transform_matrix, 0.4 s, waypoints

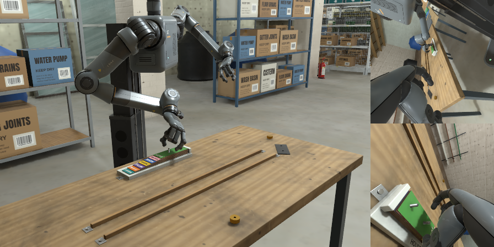R 200 -364 59, -30 -46 -84, 76 -65 8, 36, tips 17 10 113, 27 82 114, 6 44 74, -13 40 66. L 384 301 218, 47 -26 -84, 35 93 -9, 36, tips 17 -10 113, 27 -82 114, 6 -44 74, -13 -40 66. Base. Camera 532 -1569 525, -21 94 -28, 98 21 -2
right matrix: 0.575 0.760 -0.304 0.200 0.612 -0.646 -0.456 -0.364 -0.543 0.076 -0.836 0.059; gripper: 0.036; thumb: 0.017 0.010 0.113; index: 0.027 0.082 0.114; middle: 0.006 0.044 0.074; ring: -0.013 0.040 0.066
left matrix: -0.811 0.346 0.472 0.384 0.248 0.934 -0.258 0.301 -0.530 -0.092 -0.843 0.218; gripper: 0.036; thumb: 0.017 -0.010 0.113; index: 0.027 -0.082 0.114; middle: 0.006 -0.044 0.074; ring: -0.013 -0.040 0.066
base: 0.000 0.000 0.000

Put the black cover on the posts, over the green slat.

right matrix: 0.575 0.760 -0.303 0.266 0.612 -0.646 -0.457 -0.336 -0.542 0.077 -0.837 0.093; index: 0.027 0.082 0.115
left matrix: -0.811 0.346 0.472 0.384 0.248 0.934 -0.258 0.301 -0.530 -0.093 -0.843 0.218; gripper: 0.037; middle: 0.006 -0.044 0.075; ring: -0.013 -0.041 0.066
